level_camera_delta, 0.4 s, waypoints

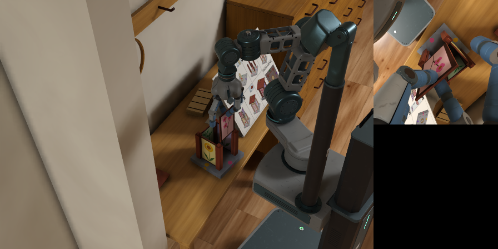R 81 1132 1220, 0 100 0, -75 0 66, 0, tips 0 -9 157, 79 0 157, 0 9 158, -79 0 157. Base. Camera 2224, -4 70 72, 100 6 0

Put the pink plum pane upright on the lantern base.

R499508501500501500500t500508495i500500500m500488493r499500500 B500500500
